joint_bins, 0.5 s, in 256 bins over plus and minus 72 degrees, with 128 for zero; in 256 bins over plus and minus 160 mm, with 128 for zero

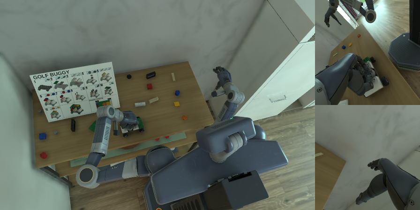R joints -15 28 38 123 3 -81 -23, 521 -299 145, 49 -10 -87, 86 -9 50, 96, tips 15 -12 123, 21 106 124, 4 106 125, -13 107 122, -28 104 102. L joints 79 82 -88 100 116 -81 -71, 378 277 57, 0 3 -100, -1 100 3, 7, tips 18 -31 107, 18 -62 107, 7 -44 68, -10 -42 60, -21 -40 54. Torso joints 430. Base. Camera -117 363 1268, 43 -20 -88, -28 -96 9

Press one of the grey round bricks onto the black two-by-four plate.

128 128 128 128 128 128 128 255 128 128 128 128 128 128 128 128 128 128 128 128 128 128 128 129 127 127 127 129 129 125 10 128 128 128 128 128 128 128 128 128 128 128 128 128 128 128 128 128 128 128
